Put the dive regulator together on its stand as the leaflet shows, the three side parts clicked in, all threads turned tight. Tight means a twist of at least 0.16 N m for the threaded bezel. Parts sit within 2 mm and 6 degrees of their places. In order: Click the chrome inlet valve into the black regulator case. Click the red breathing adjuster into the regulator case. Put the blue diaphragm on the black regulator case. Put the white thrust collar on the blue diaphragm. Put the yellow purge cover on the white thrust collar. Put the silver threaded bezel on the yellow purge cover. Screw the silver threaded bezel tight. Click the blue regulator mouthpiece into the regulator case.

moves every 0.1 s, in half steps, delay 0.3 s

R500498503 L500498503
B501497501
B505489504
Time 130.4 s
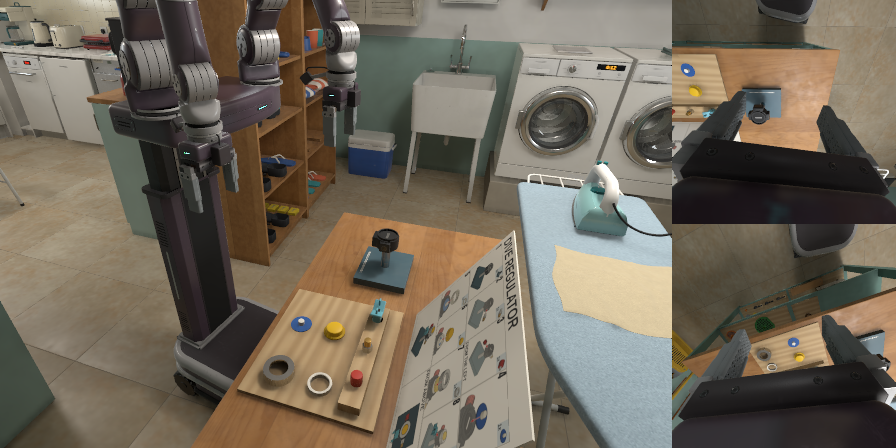C531 R437598434500600500549500587094e423475452 L503585492501600499548500588094e473477529

B510478509
B515467513
B519457516
L497500490 B523449519
B526444521
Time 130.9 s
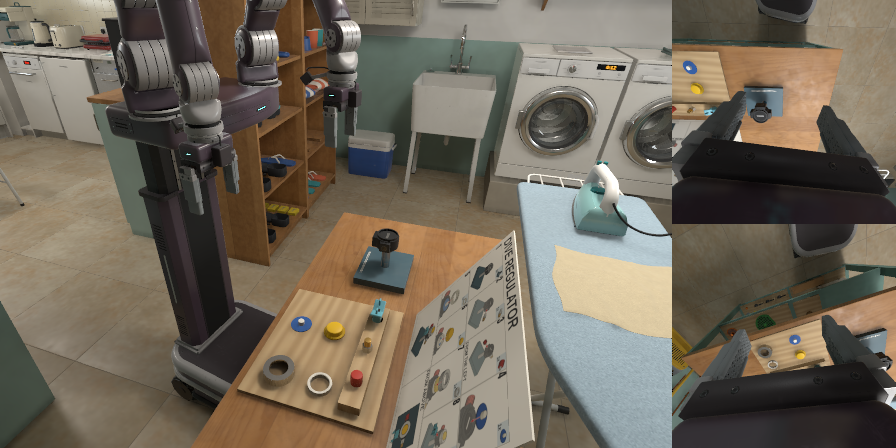C531 R439597427500600499547501588094e424475443 L504585487500600499546501589094e473477521

B527441522
B527441523
B526442522
R498498504 B525446521
B522452519
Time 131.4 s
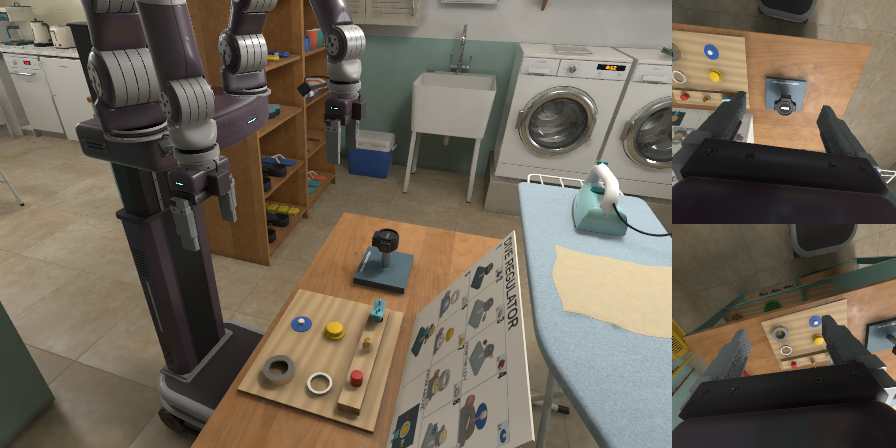C531 R445598396500600500540500592094e429475413 L505585460501600500539500592094e472477494

B519459515
B514468511
B509480508
B504491504
hold
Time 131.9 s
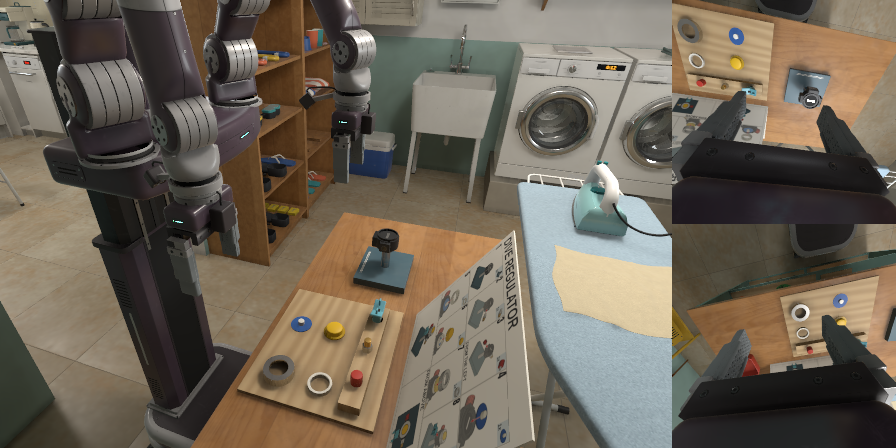C531 R452598372500600500534500594094e435475388 L508585440500600500533500594094e472477472

hold
hold
hold
hold
hold
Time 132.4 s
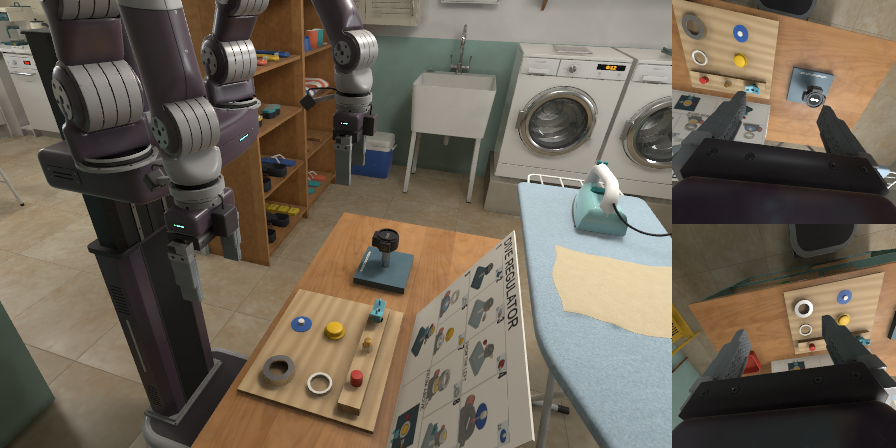C531 R453598371500600500533500594094e436475386 L508585439501600499532500595094e472477470

hold
hold
R498500504 L498502504
R499514503e502516499 L499514503e502516499
R500530500e500532500 L500530500e500532500
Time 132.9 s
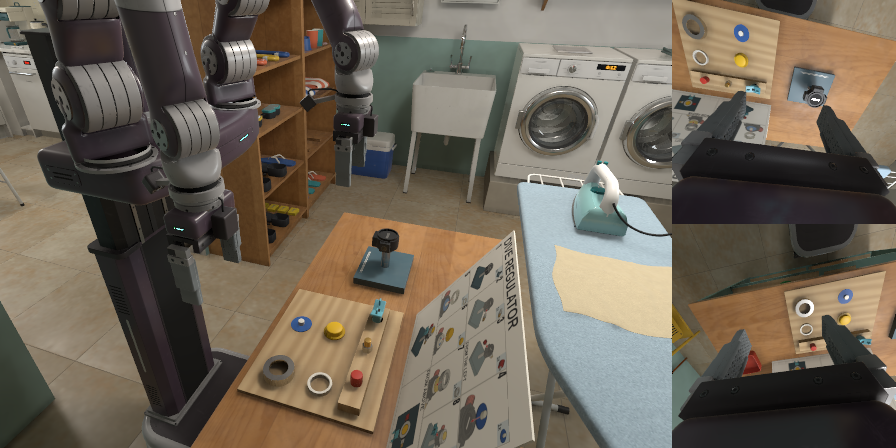C531 R453598370500600500534500594094e436475386 L508585439501600500532500595094e472477470

R498544501e502544499 L498544501e502544499
R498550501e506550494 L498550501e505548497
R498548504e505548497 L498548504e503546498
R499540503e500542500 L499542503e500544500
R498538501e498542501 L499540503e498542501
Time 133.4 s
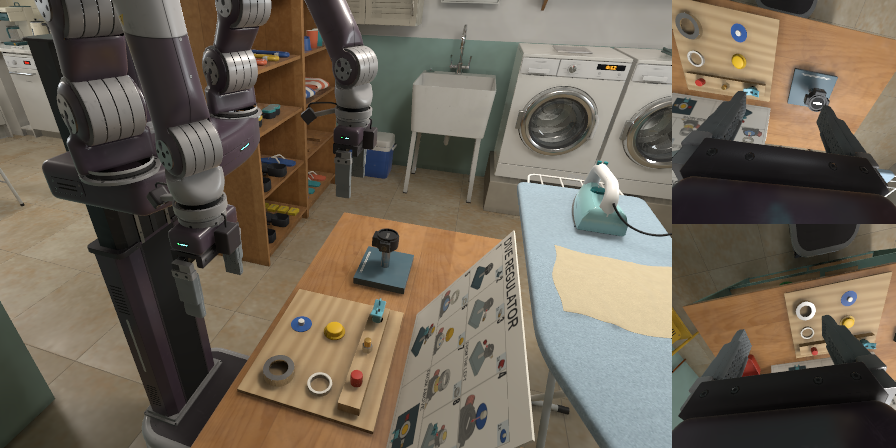C531 R453607370500600500534500594094e437484385 L508594438500600500532500595094e473485469

R498538501e498542501 L497538502e498542501
R499530503e492536507 L497528502e495538503
L498512501
L499502503
R498498501
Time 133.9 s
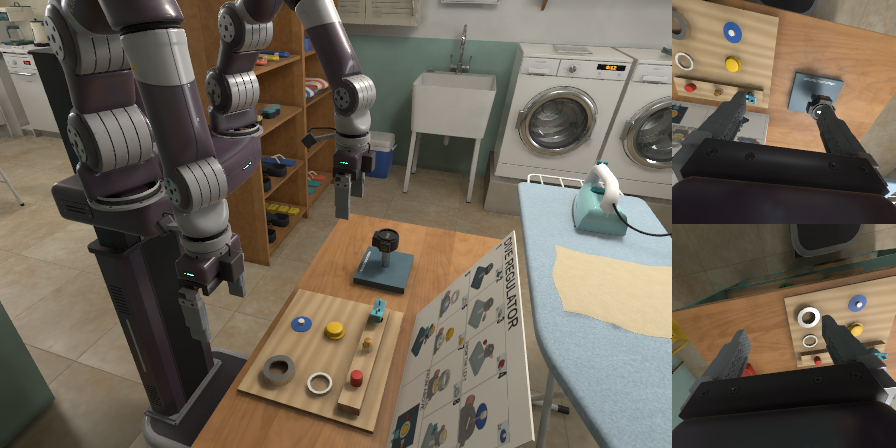C531 R453618370500600500534500594094e436495385 L508605438501600500532500595094e473496470

hold
hold
R509492506508518502500 L495488526493494492500
R521488511518538503491 L490480553489488486487
R539496518526558505500 L484486585491482489500
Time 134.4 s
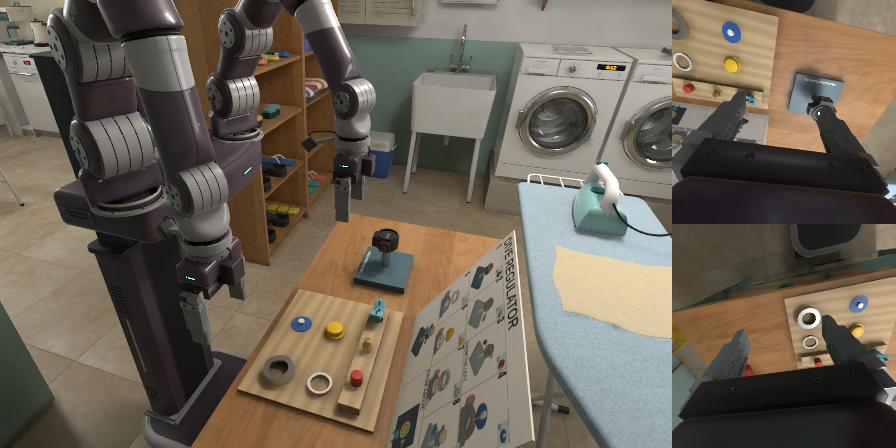C531 R453618370500600500534500594094e436496385 L508605438501600500532500595094e473497470

R558510523535572507491 L478500607499476498487
R575524527537580508500 L475516616507470512500
R583532524538582505491 L474528614515468524486
R587540524538580505500 L473538601518470533500
R590544525538580505490 L473542582517474536492
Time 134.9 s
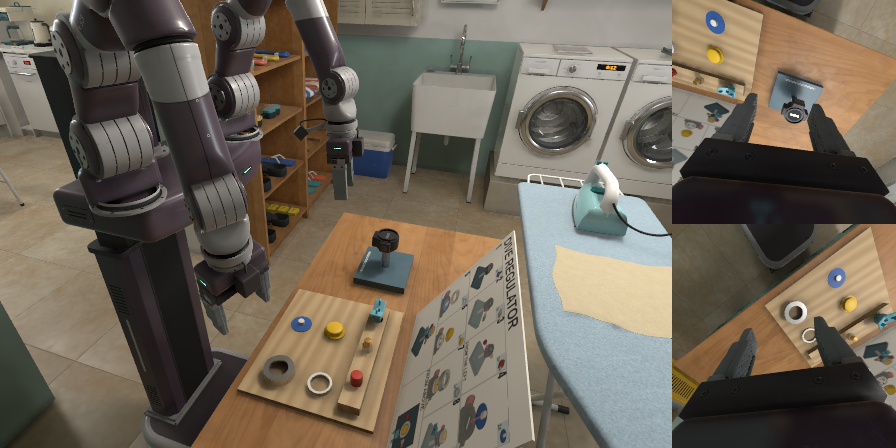C531 R465619375501597525578483560075e443502379 L504604461505600496514503599067e468490483

R592546524538582505500 L478540556514482531500
R592548524538582505491 L485534533510490524500
R591552522538582505500 L490522515507496515500
R589554519535582504497 L497512507
R578550516533574504500
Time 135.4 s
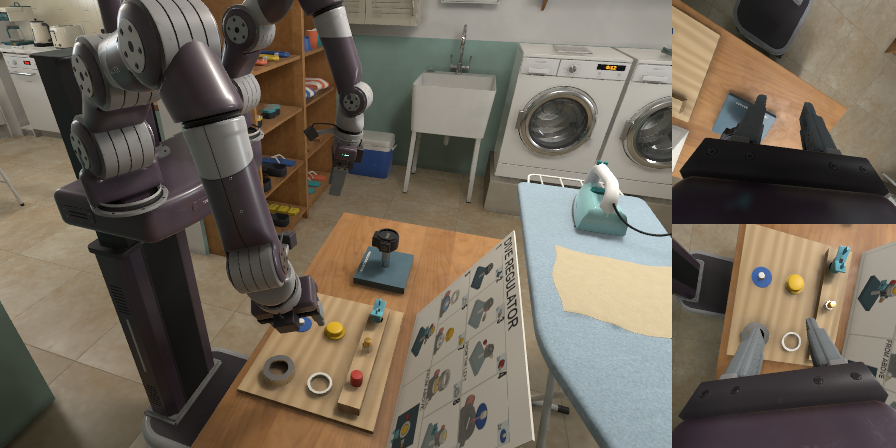C531 R490631380524584548597481485047e455520370 L499615479477597507495492600045e482498486

R562544514528564504500 L497502502
R544536511520548502500 L497500502
R526526508512532500500
R512516504506516499500
R503510505
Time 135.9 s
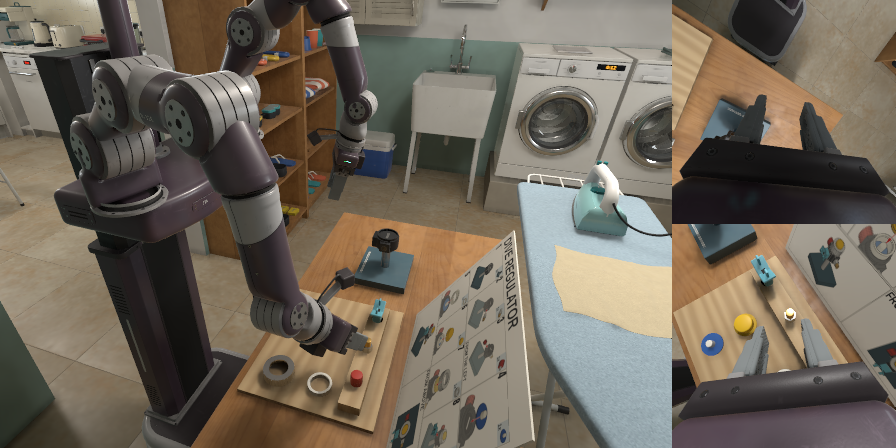C531 R509644384550572548570498429044e463537368 L499616480475596508495490599045e484499486

hold
R499502503
hold
hold
hold
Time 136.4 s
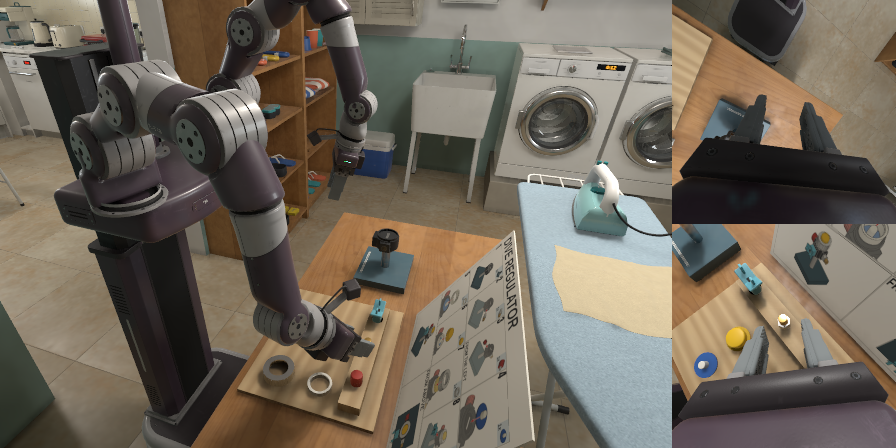C531 R511647384553571546565500424044e464540369 L499616480475596508495490599045e484499486

hold
hold
R497496502 L497498502
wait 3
R510512513500500500487
R522526524501500502500
R525530525
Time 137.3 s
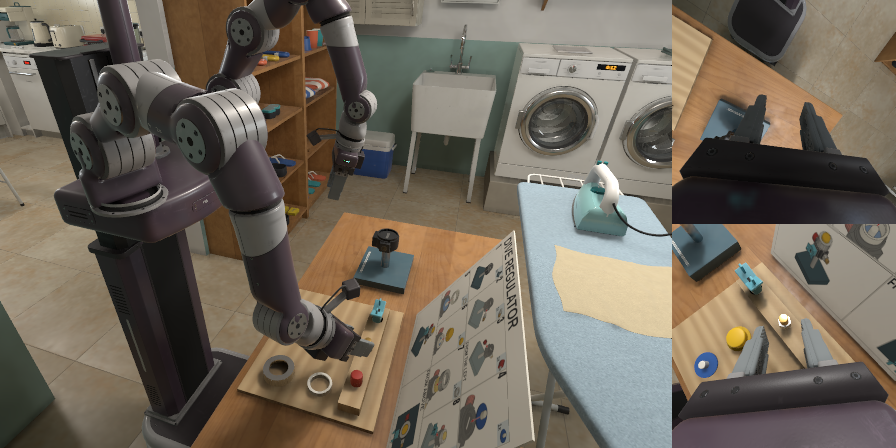C531 R511646384553571546565500424044e464540369 L499616480475596508495490599045e483499486

R522526521
R514518515
R505508509
R500502504
hold
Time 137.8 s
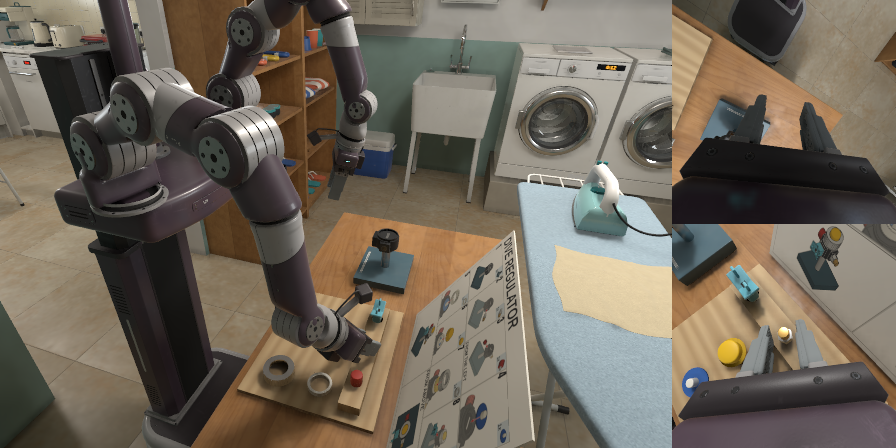C531 R517653389553571547565501424031e469547373 L499616480475596508495490599045e483499486

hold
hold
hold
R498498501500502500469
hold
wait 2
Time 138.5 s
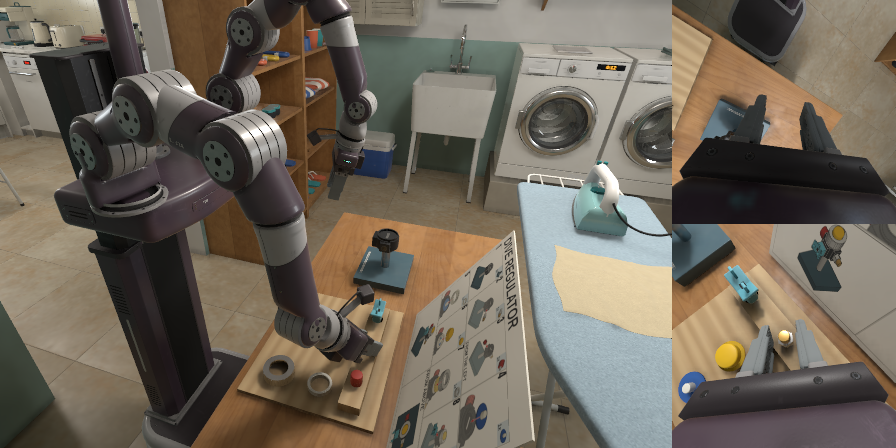C531 R517654390553571546565501424031e469548373 L499616480475596508495490599045e483499486

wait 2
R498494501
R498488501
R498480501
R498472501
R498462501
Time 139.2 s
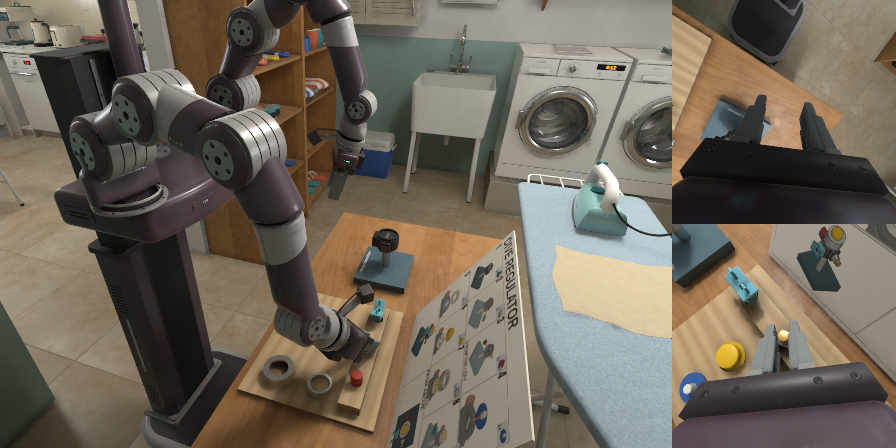C531 R517653390553571546565501424017e469547373 L499616480475596508495490599045e483499486

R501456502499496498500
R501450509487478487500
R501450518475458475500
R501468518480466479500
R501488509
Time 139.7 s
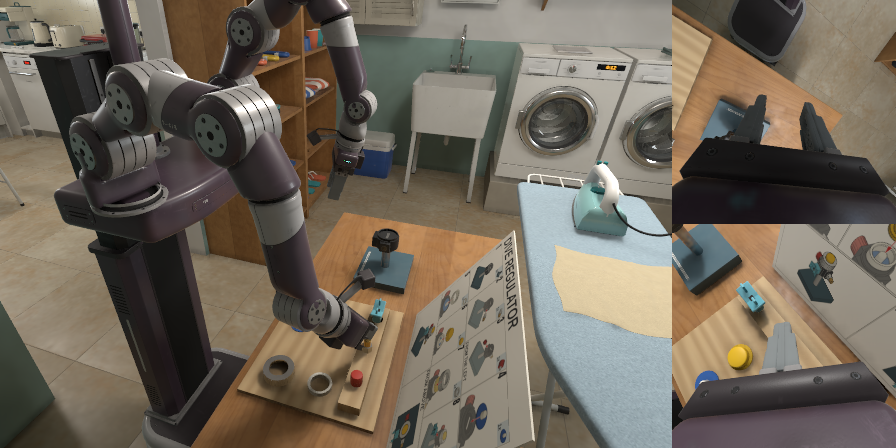C531 R517643390553571546569495428000e467538375 L499616480475596508495490599045e483499486

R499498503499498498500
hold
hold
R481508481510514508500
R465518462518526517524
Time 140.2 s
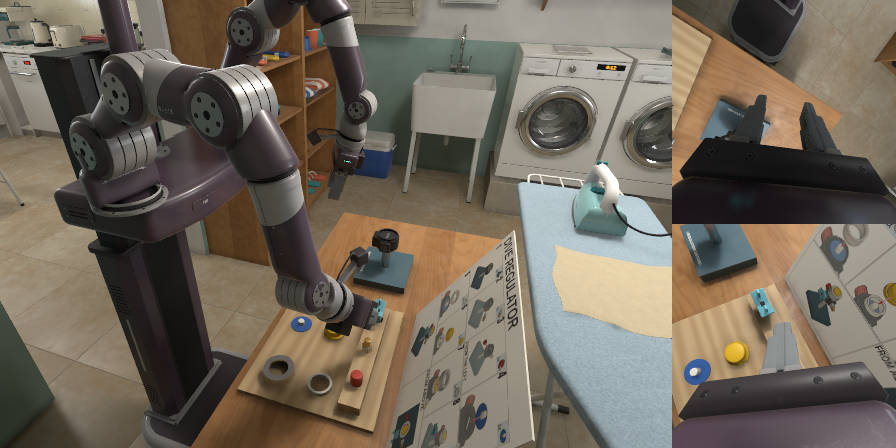C531 R518639393552571548578482440000e466535377 L499616480475596508495490599045e484499486

R465526462518526517500
R476526472513520513540
R486520485508512509520
R494512494
R497504499501502502500
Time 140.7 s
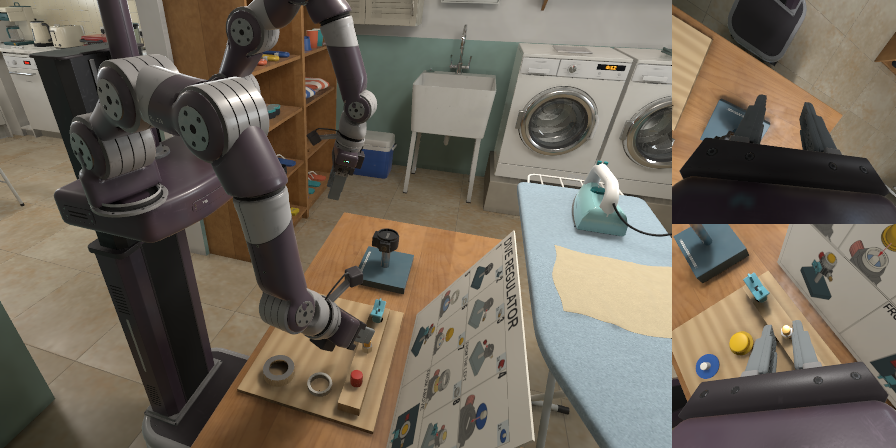C531 R512644386553571547568498426042e464539370 L499616480475596508495490599045e483499486

hold
hold
hold
hold
R510514513499506498488
R522530524499510498500
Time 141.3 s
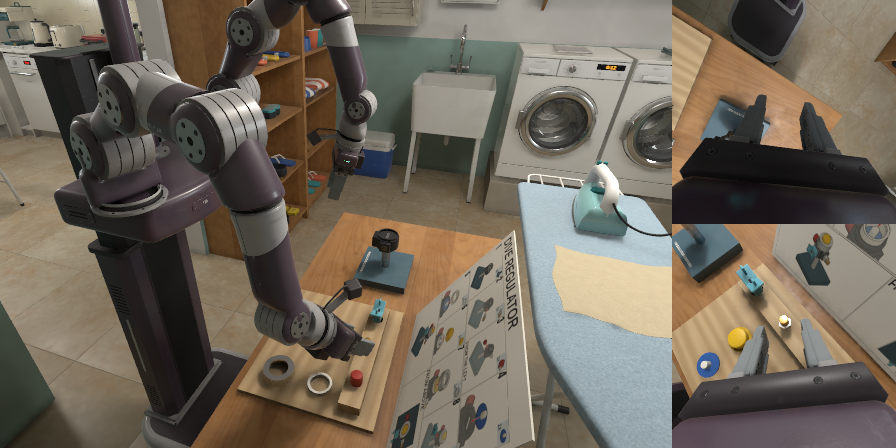C531 R511646385552571547566501425044e464540369 L499616480475596508495490599045e483499486

R523534526498508501500
R520528521498506501500
R514518515
R508510509
hold
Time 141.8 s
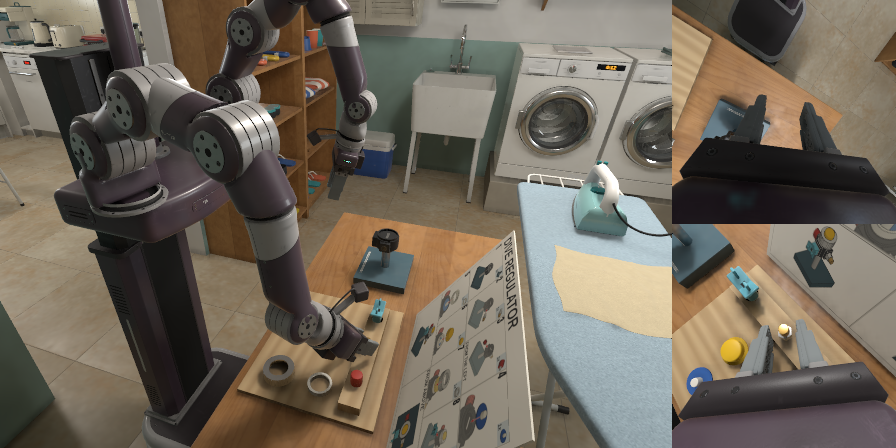C531 R516653389555571544562501421032e468546373 L499616480475596508495490599045e483499486

hold
hold
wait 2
R498498501499500498468
hold
hold
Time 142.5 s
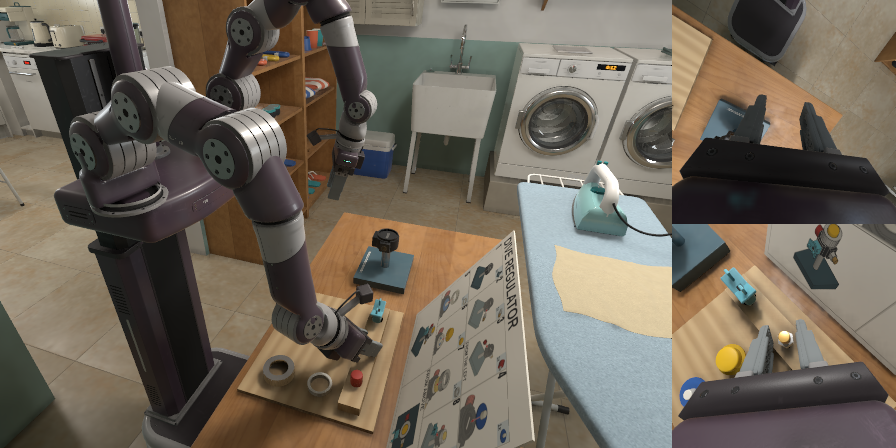C531 R517654390555571543561501421032e469547374 L499616480475596508495490599045e483499486

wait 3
R498494501
R498488501
R498480501
R498474501
R498464501
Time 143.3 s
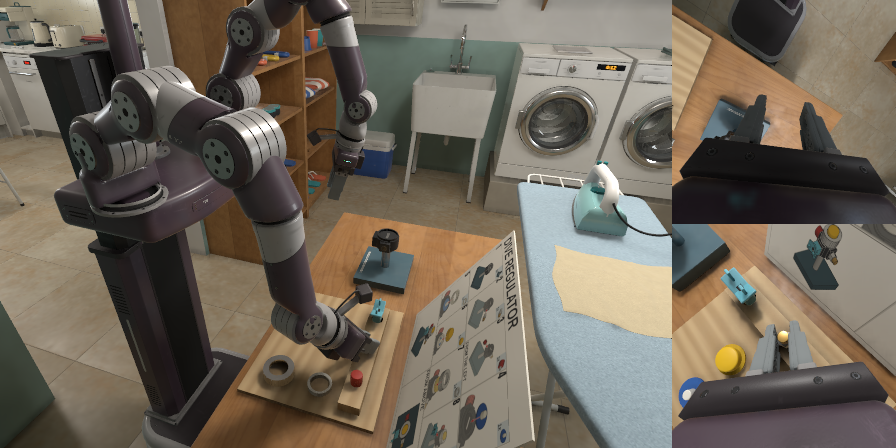C531 R517654390556571543561500421017e468546374 L499616480475596508495490599045e483499486

R499454503499496498500
R501448509488478488500
R504448518474458476500
R506456529466442467500
R507462538461434463500
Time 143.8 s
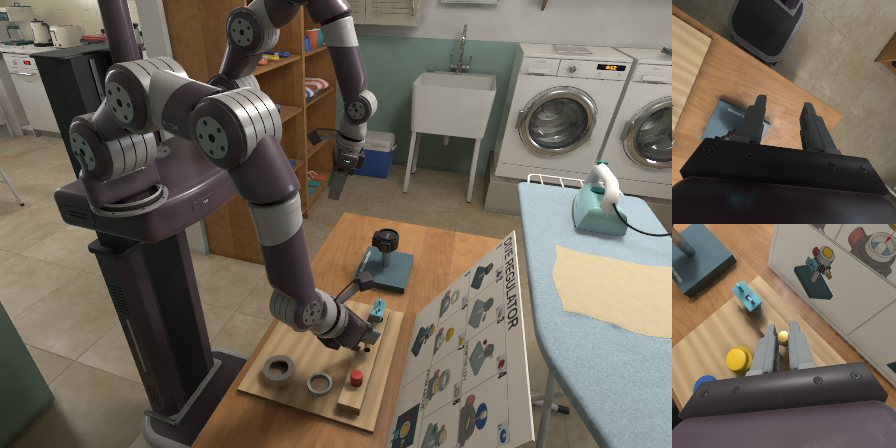C531 R517645390556571543563498423017e467537376 L499616480475596508495490599045e483499486

R505468544462432460500
R506472545463430462500
R507476550464430461500
R507478550465432458500
R507482550465432458500
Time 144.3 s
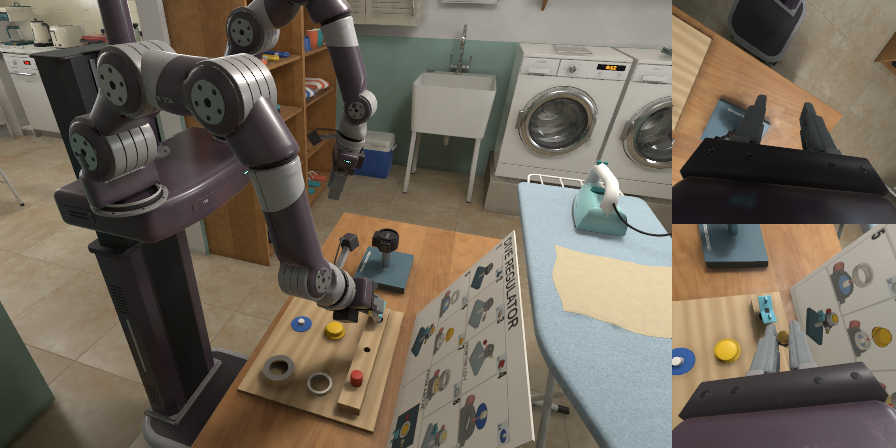C531 R519635399552570550585455474017e466531382 L499616480475596508495490599045e484499486

R507484550467430457500
R507486550468430456500
R507486550469432453500
R505488551469432453500
R505490551471432452500
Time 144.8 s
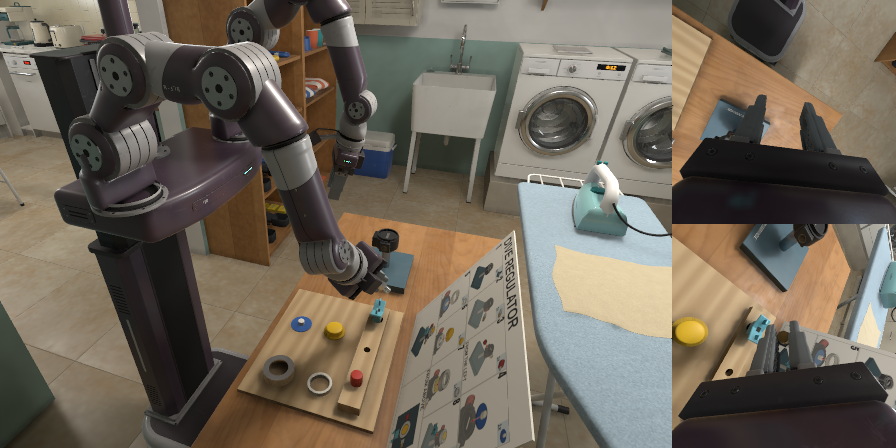C531 R522630412543569557556429543017e467530390 L499616480475596508495490599045e483499486

R507492550473432451500
R507494550473432451500
R506494548474432450500
R505496546476432449500
R504500545476434449500e510512524
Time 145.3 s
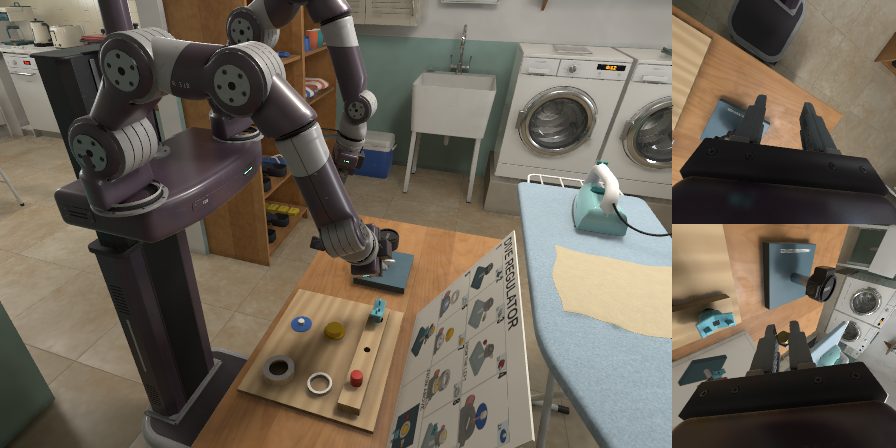C531 R524628425535569563484438577017e468531398 L499616480475596508495490599045e483499486

R504504542477434451500e514512522
R504506537481440453500
R503506528484448458500
R500506519488462470500
R498506513492474479500
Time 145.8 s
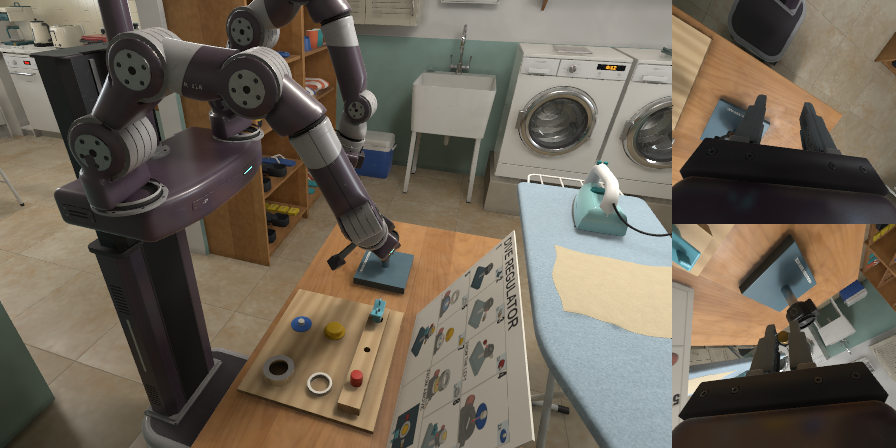C531 R527629437526570566420477555017e470534404 L499616480475596508495490599045e483499486

R497506507497486490500
R499506503
hold
R497500499
hold
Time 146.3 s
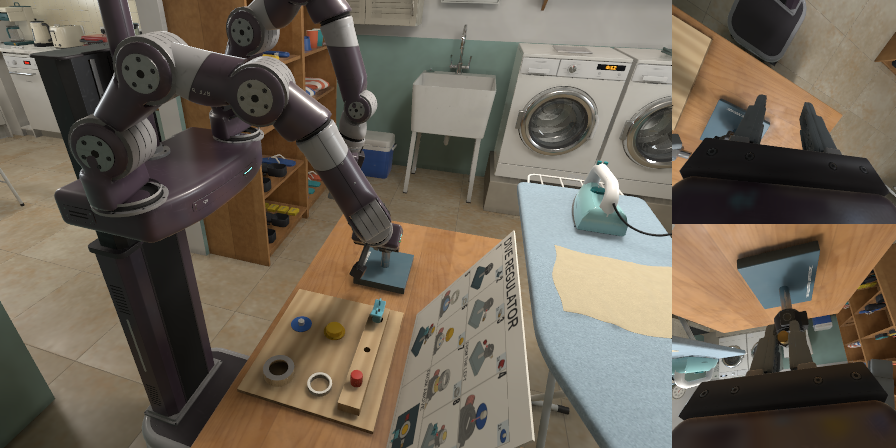C531 R527631441522571567405499533017e471537406 L499616480475596508495490599045e483499486

hold
hold
R498518504
R497538507
R496544509499500498500
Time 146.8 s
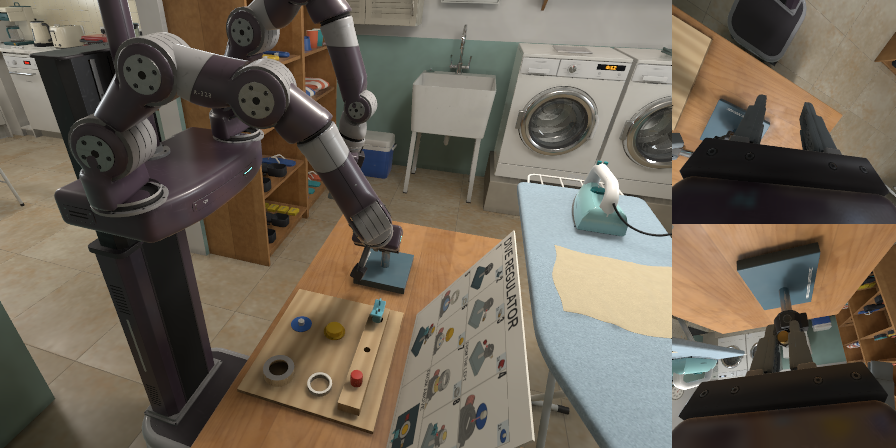C531 R527631441522571567406499533017e471537406 L499616480475596508495490599045e483499486

R496540509
R495526508
R495512508
R498502508
R500500507
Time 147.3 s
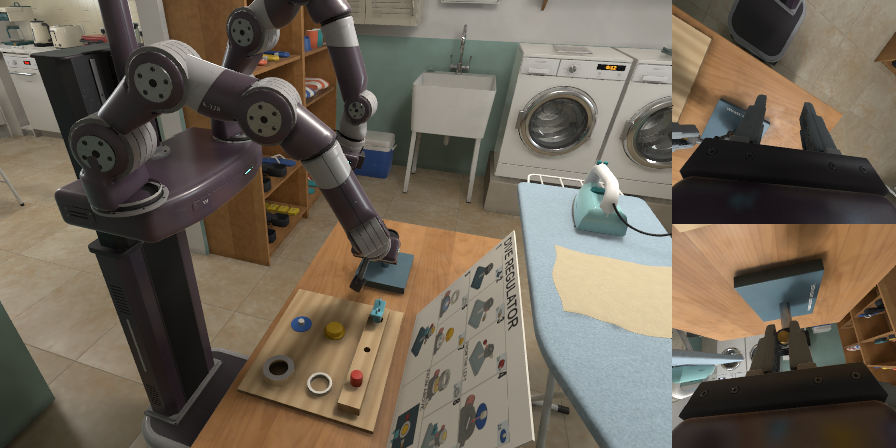C531 R527641444522571567405499532017e473545407 L499616480475596508495490599045e483499486

R501498506
R500498507
R500498507
R499498510
R499500510
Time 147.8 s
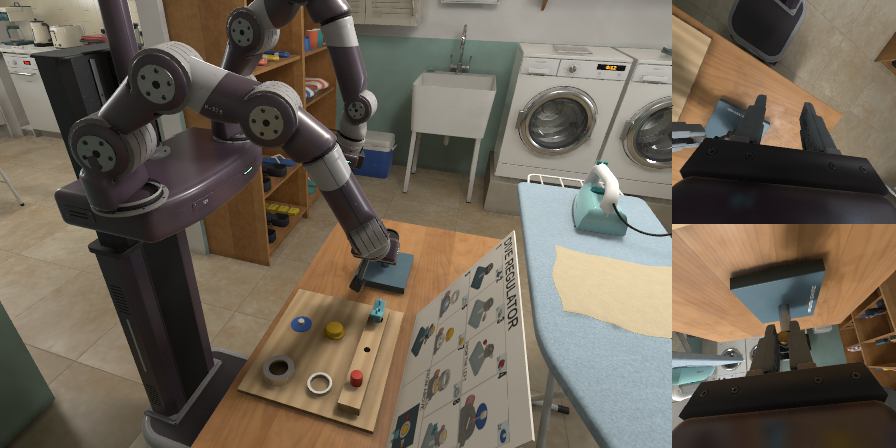C531 R528642445523571567406499533017e473546409 L499616480475596508495490599045e483499486

hold
hold
R501500513
R504502521
R504504521
R503504517
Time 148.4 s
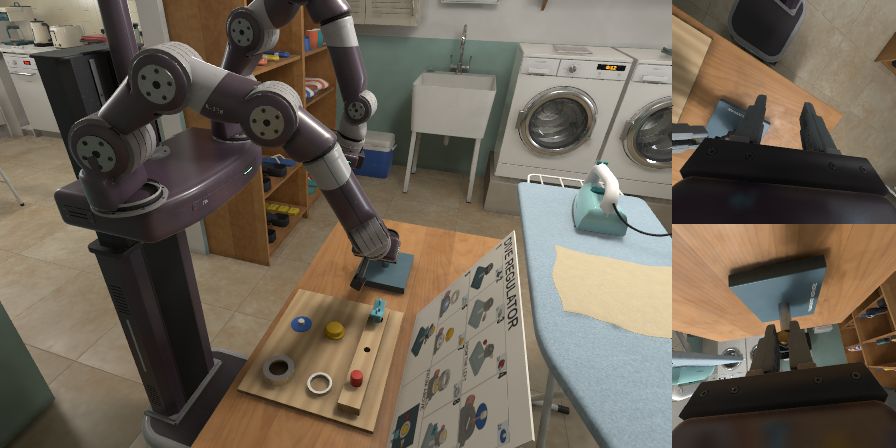C531 R528642446523571567406499533017e474546409 L499616480475596508495490599045e483499486

R504504518
R503504520
hold
hold
hold
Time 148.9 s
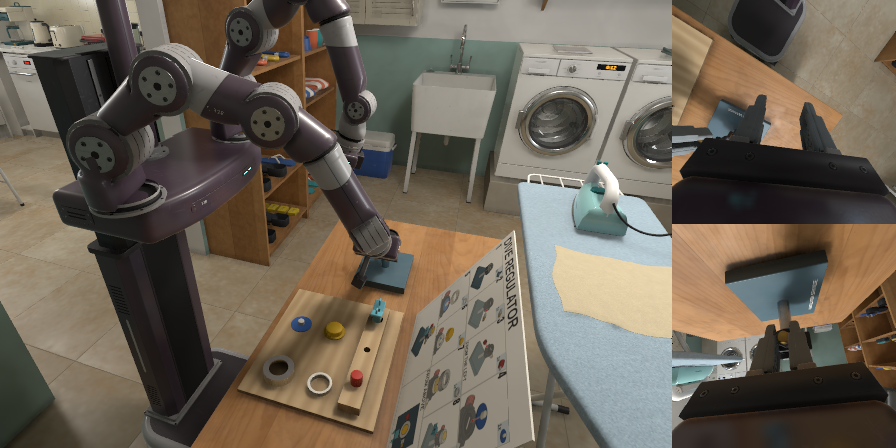C531 R529642449523571567405499533017e474547411 L499616480475596508495490599045e484499486

R500502507
R498500504
R497498499
R496498498
R496498498
hold
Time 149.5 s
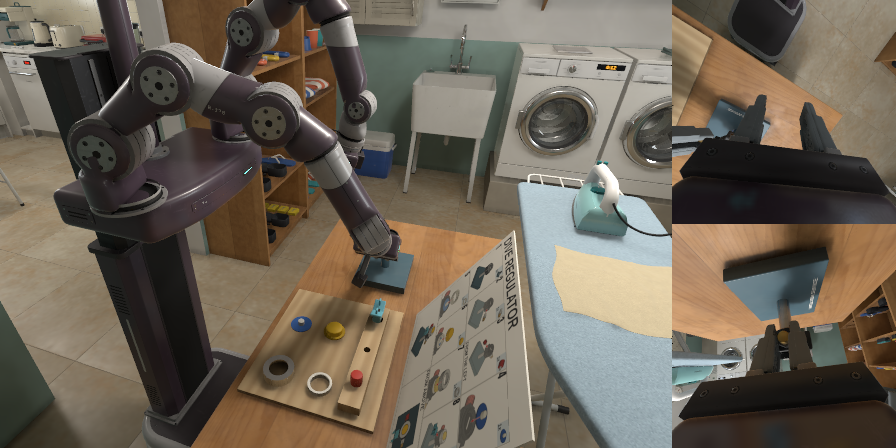C531 R529642449523571567406499533017e474547411 L499616480475596508495490599045e484499486

hold
R497498499
R498498501500500500515
hold
hold
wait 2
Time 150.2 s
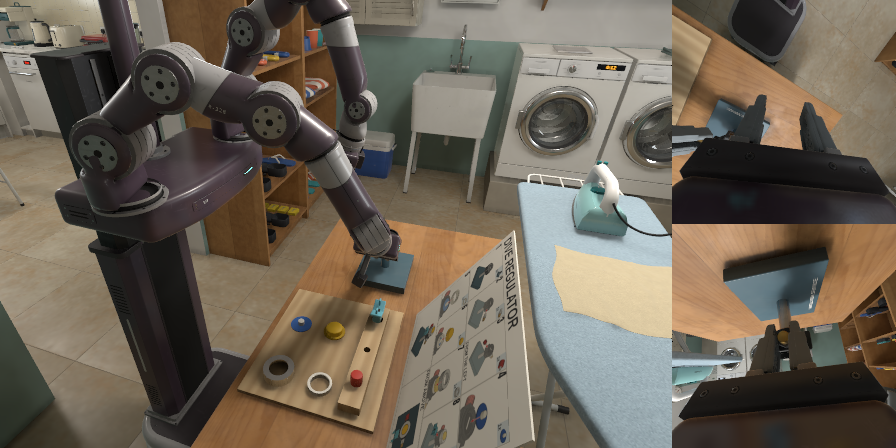C531 R529642449523571567406499533032e474547411 L499616480475596508495490599045e483499486

hold
R493484488
R490466471 L497498495498498501500
R486440454499504498500 L498492471491482505500
R484420439499510498507 L503488440486466511500
R483408422499516498500 L507500404481452514500
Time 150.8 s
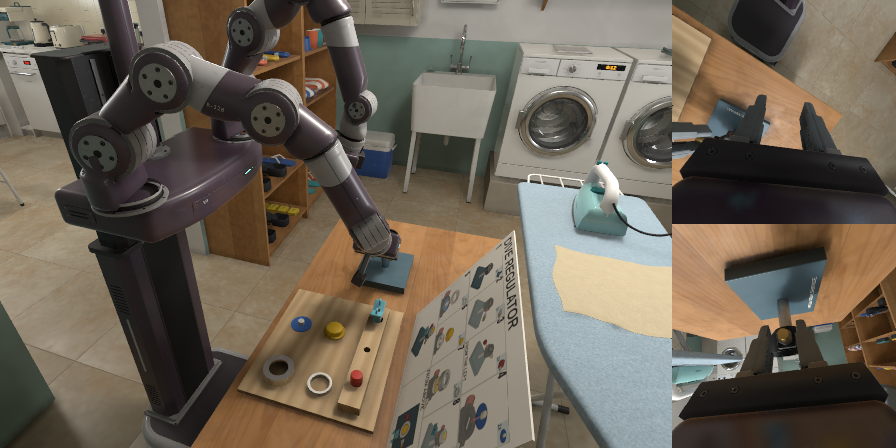C531 R528638446523571567406499533032e473543409 L499616480474596508494491599045e484499486

R482410408499518498510 L511516376477446516500
R483414398498522497500 L514526365475446517500
R483420391496524498507 L516530364476448515500
R482428387496524498500 L517534366475450513500
R480434383498526497508 L517536370477450512500
